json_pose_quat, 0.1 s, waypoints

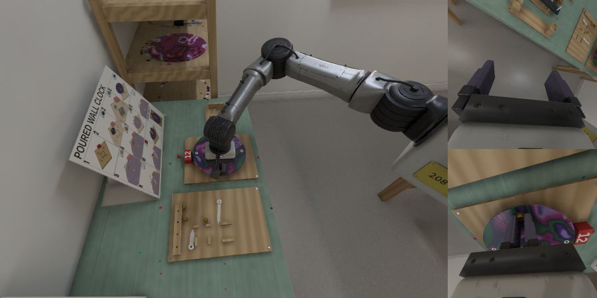R 400 -530 39, 2 3 -100, 80 -60 0, 12. L 467 190 273, 43 -40 -81, -35 -90 25, 94. Base. Camera 659 -208 659, -40 -47 -79, -76 64 1
{"right": {"position": [0.400, -0.530, 0.039], "rotation": [0.009, -0.893, -0.449, -0.019], "gripper": 0.012}, "left": {"position": [0.467, 0.190, 0.273], "rotation": [0.172, 0.941, -0.140, 0.256], "gripper": 0.094}, "base": [0.000, 0.000, 0.000]}

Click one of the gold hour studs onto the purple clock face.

{"right": {"position": [0.400, -0.531, 0.033], "rotation": [0.008, -0.894, -0.448, -0.020], "gripper": 0.000}, "left": {"position": [0.467, 0.191, 0.274], "rotation": [0.171, 0.941, -0.140, 0.256]}}
